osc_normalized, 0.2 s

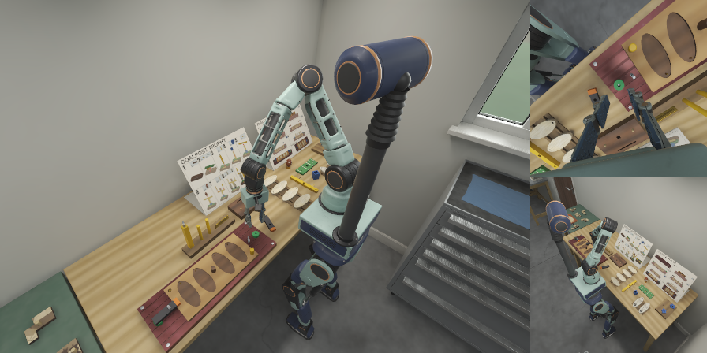R 260 247 119, 1 -1 -100, 37 93 0, 43. Base. Camera -225 723 942, 51 -56 -65, -74 -67 0

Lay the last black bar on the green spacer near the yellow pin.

[0.000, 0.000, 0.000, 0.000, 0.000, 0.000, 0.37, -0.005, -0.191, -0.001]
